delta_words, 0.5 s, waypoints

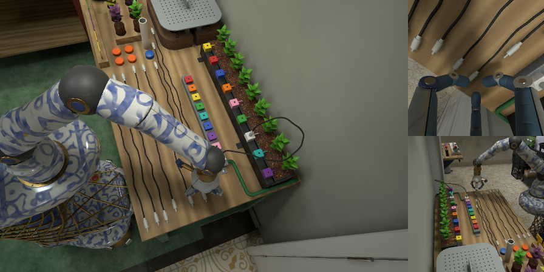R 77 866 207, 0 100 -4, 84 2 54, 26, tips 0 -21 133, 18 10 132, -18 11 132. Base. Camera 929, 9 90 42, 100 -9 0

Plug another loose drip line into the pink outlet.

R right 1 down 32 tipaway 2 cw 12 open 1t500500500i500500501m500500500 B500500500
